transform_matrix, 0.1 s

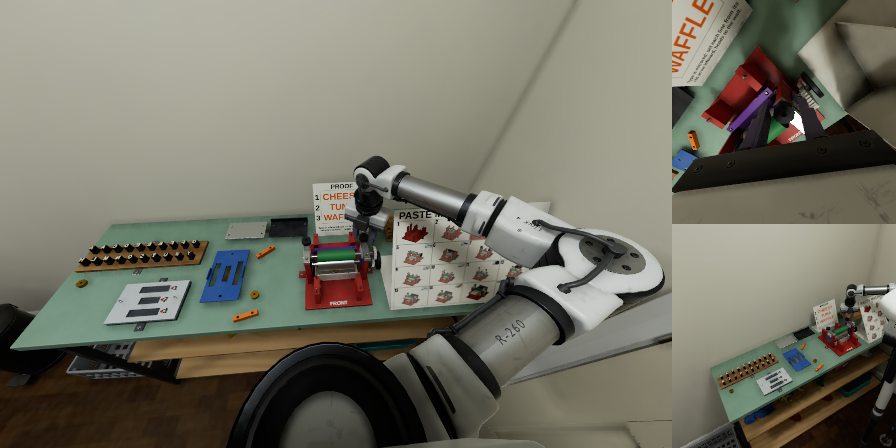R 667 -123 145, 2 -2 -100, -52 -85 0, 39. Base. Camera 249 -6 657, 68 -5 -73, -8 -100 0
matrix: 0.854 -0.520 0.022 0.667 -0.520 -0.854 -0.016 -0.123 0.027 0.002 -1.000 0.145; gripper: 0.039
base: 0.000 0.000 0.000

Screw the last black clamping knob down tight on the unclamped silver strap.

matrix: 0.850 -0.526 0.022 0.667 -0.526 -0.850 -0.016 -0.123 0.027 0.002 -1.000 0.145; gripper: 0.072
